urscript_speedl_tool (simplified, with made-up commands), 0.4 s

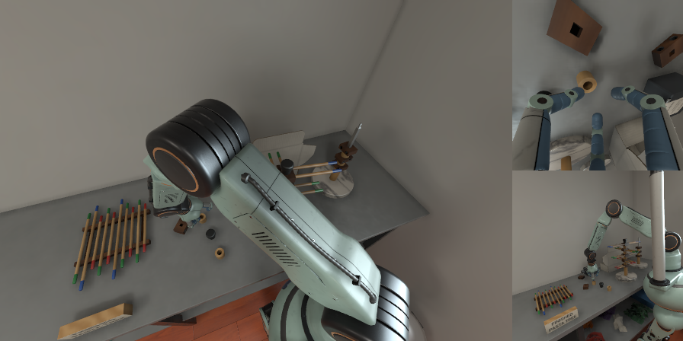R -225 695 363, 9 93 36, 23 -37 90, 46, tips 0 -31 147, 27 16 146, -27 15 146. Base. Head -22 50. Camera 766, 0 77 64, 100 0 0

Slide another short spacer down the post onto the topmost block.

speedl(in_tool([0.007, -0.028, 0.017, 0.00, -0.01, 0.02]), a=5)
rq_move(171)
set_thumb([0.000, 0.000, 0.000])
set_index([0.000, 0.000, 0.000])
set_middle([0.000, 0.000, 0.000])
set_base([0.000, 0.000, 0.000])
set_head([0.00, 0.00])
